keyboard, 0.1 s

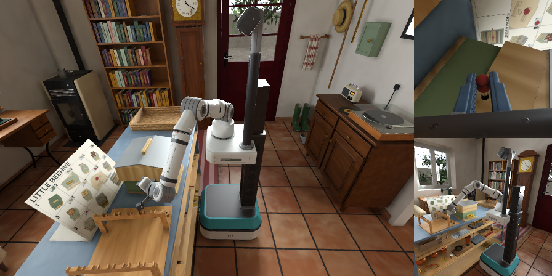R -346 695 651, -69 43 58, -50 -87 5, 16. Base. Camera 1647, -2 55 84, 100 4 0

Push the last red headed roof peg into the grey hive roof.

> x16
